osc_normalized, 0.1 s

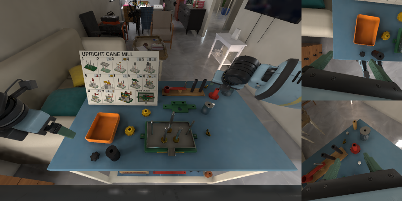R 611 -359 151, 56 -30 -77, -48 -88 -1, 71. L 342 311 184, 16 -2 -99, -18 -98 -1, 110. Base. Head 0 48. Camera 184 0 509, 67 0 -74, 0 -100 0

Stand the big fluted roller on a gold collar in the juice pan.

[0.065, -0.100, -0.031, 0.000, -0.005, -0.050, -0.29, 0.000, 0.000, 0.000, 0.000, 0.000, 0.000, -1.00, 0.000, 0.000, 0.000, 0.000, 0.000]
